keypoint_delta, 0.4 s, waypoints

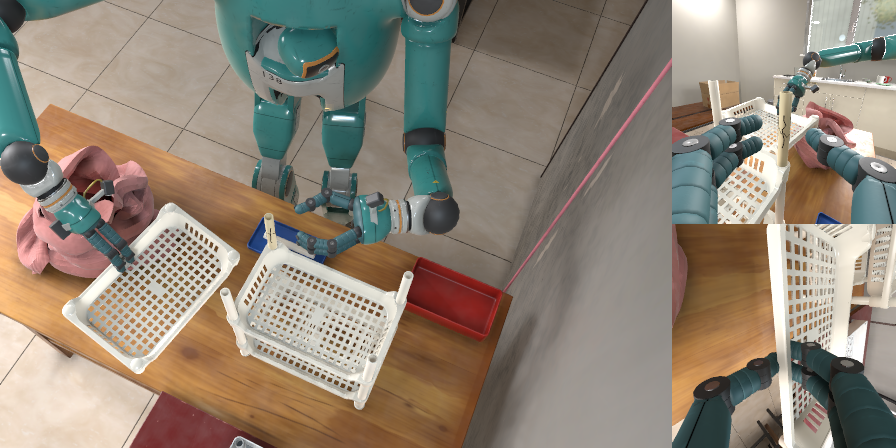R -360 1026 465, 51 76 -39, 63 -65 -43, 0, tips 0 -8 143, 12 5 146, -12 5 146. L -27 932 496, -100 1 -10, -10 0 100, 40, tips 0 29 145, 12 -28 147, -12 -28 147. Base. Camera 1222, 2 88 47, 100 -3 0

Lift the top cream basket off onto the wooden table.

R515598454507507535518503538t500529482i500474483m500474484 L500500500501500495500500504t500500500i500500500m500499500 B500500500
